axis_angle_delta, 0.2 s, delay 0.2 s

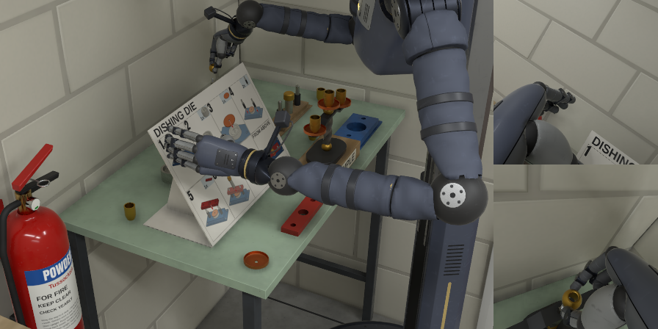R 436 -492 186, 33 7 -94, 21 -98 0, 11, tips 15 29 124, 16 65 125, 7 45 63, -10 42 56, -22 42 51. L 477 133 303, 36 -91 -18, -90 -29 -32, 96, tips 15 12 123, 21 -106 124, 4 -106 125, -13 -107 122, -28 -104 102. Base. Camera 447 1399 989, -4 -86 -51, -100 6 -2

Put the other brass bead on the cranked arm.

right position: 0.5 0.1 0.1; rotation: 0.02 -0.76 0.65 0.8; gripper: 0.0; thumb: 0.1 1.3 -0.4; index: 0.1 -1.2 -0.3; middle: 0.0 0.0 0.0; ring: 0.0 0.1 0.0; little: 0.0 0.0 0.0
left position: -0.1 0.0 0.0; rotation: -0.18 -0.85 -0.49 0.1
base: 0.0 0.0 0.0
